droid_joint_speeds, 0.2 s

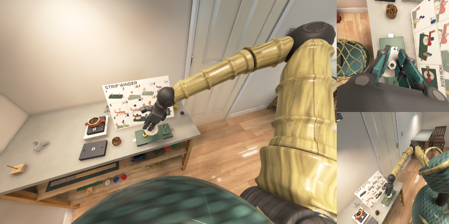R joints 121 39 58 135 90 40 19, 531 15 136, 13 44 -89, 96 -28 0, 21. Torso joints 584. Base. Camera 130 -17 635, 69 -14 -71, -20 -98 0

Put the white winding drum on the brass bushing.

[-0.04, -0.17, 0.05, -0.13, 0.03, -0.02, 0.05, 0.90, 0.000, 0.000, 0.000, 0.00]
